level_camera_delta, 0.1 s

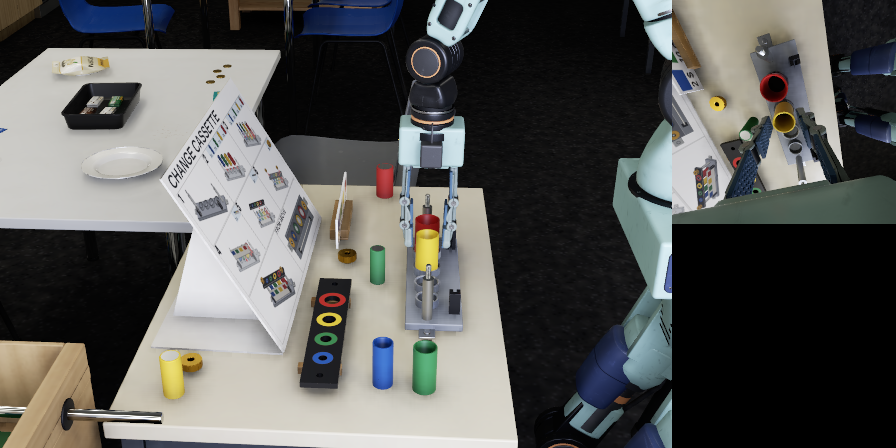R 133 664 1277, -1 100 -1, 100 1 -9, 44. Base. Camera 1548, -1 45 89, 100 2 0

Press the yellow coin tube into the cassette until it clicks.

R500486500 B500500500
